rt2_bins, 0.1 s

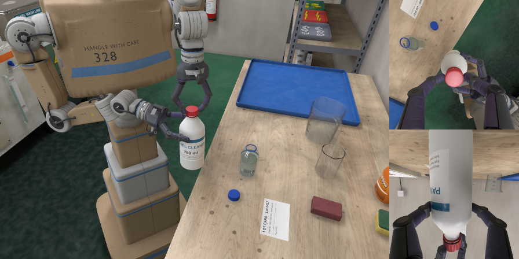R 415 97 161, 72 66 -22, -68 73 -1, 69, tips 0 -48 146, 0 38 147. L 420 100 244, 7 -4 -100, -16 -99 3, 35, tips 0 26 145, 0 -25 147. Camera 1027 -214 690, -70 37 -61, 46 89 1

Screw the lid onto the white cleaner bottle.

0 128 128 128 128 128 128 145 128 128 128 128 128 128 128 128 128 126 114 128 155 128 131 128 128 126 128
